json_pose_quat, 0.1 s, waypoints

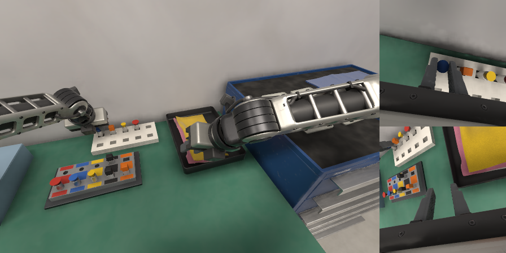R 411 -139 130, 56 32 -76, -5 -91 -42, 29. L 683 120 55, 54 -3 -84, -5 -100 0, 20. Base. Head -20 40. Camera 120 -29 466, 72 -26 -64, -34 -94 0
{"right": {"position": [0.411, -0.139, 0.130], "rotation": [0.199, -0.935, 0.087, -0.281], "gripper": 0.029}, "left": {"position": [0.683, 0.120, 0.055], "rotation": [0.007, 0.959, -0.026, 0.283], "gripper": 0.020}, "base": [0.000, 0.000, 0.000], "head": [-0.350, 0.698]}

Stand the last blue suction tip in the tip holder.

{"right": {"rotation": [0.194, -0.936, 0.085, -0.283]}, "left": {"position": [0.682, 0.120, 0.070], "rotation": [0.008, 0.959, -0.024, 0.283], "gripper": 0.000}, "base": [0.000, 0.000, 0.001], "head": [-0.349, 0.701]}
